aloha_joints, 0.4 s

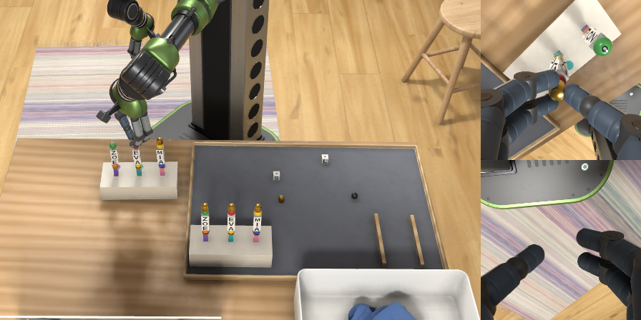R joints -20 -12 37 14 -63 10, 74 -199 641, 0 -1 -100, 100 0 0, 27, tips 0 -23 145, 12 22 147, -12 22 147. L joints 17 28 62 37 -105 71, 600 317 989, 0 0 -100, -12 -99 0, 3, tips 0 10 145, 12 -10 146, -12 -9 146. Torso joints 819. Base. Camera 1330 1181 2102, -54 -42 -73, -63 78 2
[0.305, 0.492, 1.075, 0.649, -1.835, 1.231, 0.02, 0.000, 0.010, 0.145, 0.012, -0.010, 0.146, -0.012, -0.009, 0.146, -0.357, -0.210, 0.638, 0.247, -1.106, 0.167, 0.22, 0.000, -0.023, 0.145, 0.012, 0.022, 0.147, -0.012, 0.022, 0.147, 0.819, 0.000, 0.000, 0.000]

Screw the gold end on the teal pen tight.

[0.297, 0.525, 1.023, 0.608, -1.914, 1.083, 0.08, 0.000, 0.016, 0.146, 0.012, -0.015, 0.146, -0.012, -0.015, 0.146, -0.360, -0.212, 0.641, 0.248, -1.106, 0.168, 0.22, 0.000, -0.023, 0.146, 0.012, 0.021, 0.147, -0.012, 0.021, 0.147, 0.819, 0.000, 0.000, 0.000]
